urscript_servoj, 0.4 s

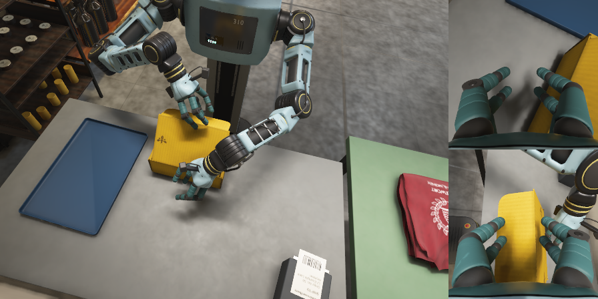R joints 60 35 -46 121 -106 81 -113, 448 -2 1000, 29 61 -74, 94 -3 34, 56, tips 18 -36 131, 19 36 131, -19 36 131, -19 -37 132. L joints 63 12 -51 63 68 -70 63, 635 -16 877, 27 -55 -79, -89 -45 1, 41, tips 18 29 131, 19 -28 131, -19 -28 131, -19 27 131. Torso joints 615. Base. Camera 925 109 1603, -53 -3 -85, -20 98 9
servoj([1.0494, 0.6078, -0.8105, 2.1183, -1.8568, 1.4200, -1.9652]) # right
rq_move(128) # right
set_thumb([0.018, -0.036, 0.131]) # right
set_index([0.019, 0.036, 0.131]) # right
set_middle([-0.019, 0.036, 0.131]) # right
set_ring([-0.019, -0.037, 0.132]) # right
servoj([1.1048, 0.2033, -0.8896, 1.1003, 1.1853, -1.2164, 1.0953]) # left
rq_move(162) # left
set_thumb([0.018, 0.029, 0.131]) # left
set_index([0.019, -0.028, 0.131]) # left
set_middle([-0.019, -0.028, 0.131]) # left
set_ring([-0.019, 0.027, 0.131]) # left
set_torso([0.615])
set_base([0.000, 0.000, 0.0000])

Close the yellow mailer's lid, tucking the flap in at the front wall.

servoj([0.9113, 0.7297, -0.8995, 2.3406, -2.2533, 1.2089, -2.0009]) # right
rq_move(127) # right
set_ring([-0.019, -0.034, 0.131]) # right
servoj([1.1002, 0.2050, -0.8935, 1.1083, 1.1779, -1.2098, 1.0985]) # left
set_index([0.019, -0.029, 0.131]) # left
set_middle([-0.019, -0.029, 0.131]) # left
set_ring([-0.019, 0.029, 0.132]) # left
set_base([0.000, 0.000, -0.0001])
